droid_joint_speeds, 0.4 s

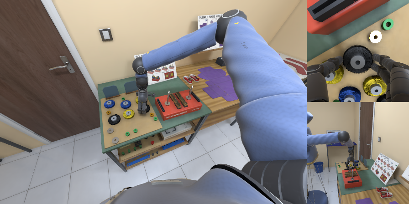R joints 103 25 -117 111 -65 3 17, 683 -62 804, 0 1 -100, -92 39 0, 81, tips 0 -54 177, 15 49 178, -15 49 178. Torso joints 637. Head -12 47. Camera 135 -21 1452, 66 -14 -73, -21 -98 0

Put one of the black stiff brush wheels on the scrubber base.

[0.27, 0.08, 0.09, 0.11, -0.13, 0.25, -0.04, 0.57, 0.000, 0.000, 0.000, 0.000, 0.000, 0.000, 0.000, 0.000, 0.000, -0.003, 0.00, 0.00]
